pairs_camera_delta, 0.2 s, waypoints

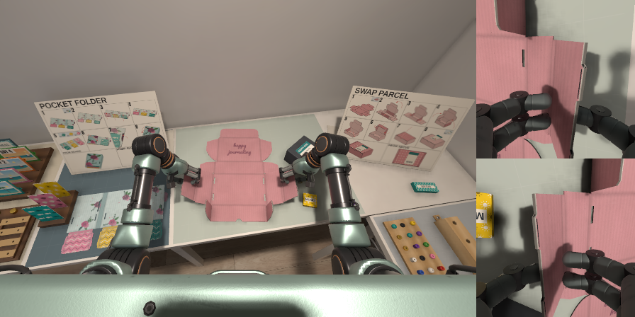R 193 86 765, -33 52 79, -94 -18 -27, 15, tips 0 -17 129, 12 14 130, -12 14 129. L -178 88 764, 33 52 79, -94 19 27, 15, tips 0 20 128, 12 -12 130, -12 -12 130. Base. Head 0 56. Camera 1545, 0 -56 -83

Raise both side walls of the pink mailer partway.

R: position x=+6 y=-33 z=-24 rotation rx=-0.1 ry=+0.0 rz=-0.1 grip=+46 thumb thumb_x=+0 thumb_y=-22 thumb_z=+8 index index_x=+0 index_y=+24 index_z=+6 middle middle_x=+0 middle_y=+24 middle_z=+6 | L: position x=-7 y=-33 z=-24 rotation rx=+0.0 ry=+0.0 rz=+0.1 grip=+43 thumb thumb_x=+0 thumb_y=+20 thumb_z=+10 index index_x=+0 index_y=-27 index_z=+6 middle middle_x=+0 middle_y=-26 middle_z=+7 | base forward=+0 left=+0 turn_left=+0.0
